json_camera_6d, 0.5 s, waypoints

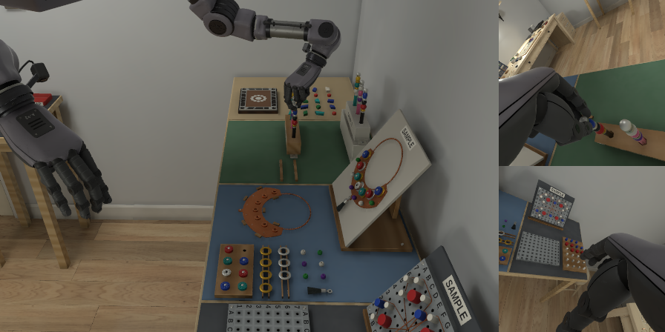R -270 35 684, 1 83 55, 87 26 -42, 96, tips 15 -12 123, 26 105 124, 5 106 125, -16 106 122, -40 102 103. L 143 -190 1403, 1 84 54, 81 -32 48, 6, tips 14 -35 124, 21 -56 125, 5 -56 125, -12 -43 56, -28 -40 51. Base. Camera 777, -1 -83 -55
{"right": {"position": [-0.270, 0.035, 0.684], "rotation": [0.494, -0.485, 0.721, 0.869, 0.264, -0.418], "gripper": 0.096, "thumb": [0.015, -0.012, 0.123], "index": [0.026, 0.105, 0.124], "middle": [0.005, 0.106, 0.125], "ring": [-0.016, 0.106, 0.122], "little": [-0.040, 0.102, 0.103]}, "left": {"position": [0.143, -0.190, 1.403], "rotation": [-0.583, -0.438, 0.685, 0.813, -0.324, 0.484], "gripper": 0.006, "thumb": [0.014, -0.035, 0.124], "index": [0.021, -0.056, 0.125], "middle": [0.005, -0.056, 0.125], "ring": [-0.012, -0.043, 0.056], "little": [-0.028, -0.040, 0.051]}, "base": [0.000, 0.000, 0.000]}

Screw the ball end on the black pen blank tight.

{"right": {"position": [-0.270, 0.035, 0.684], "rotation": [0.494, -0.485, 0.721, 0.869, 0.264, -0.418], "gripper": 0.096, "thumb": [0.015, -0.012, 0.123], "index": [0.026, 0.105, 0.124], "middle": [0.005, 0.106, 0.125], "ring": [-0.016, 0.106, 0.122], "little": [-0.040, 0.102, 0.103]}, "left": {"position": [0.143, -0.190, 1.403], "rotation": [-0.598, -0.434, 0.674, 0.802, -0.333, 0.497], "gripper": 0.009, "thumb": [0.014, -0.034, 0.124], "index": [0.021, -0.057, 0.125], "middle": [0.005, -0.057, 0.125], "ring": [-0.012, -0.043, 0.056], "little": [-0.028, -0.041, 0.051]}, "base": [0.000, 0.000, 0.000]}
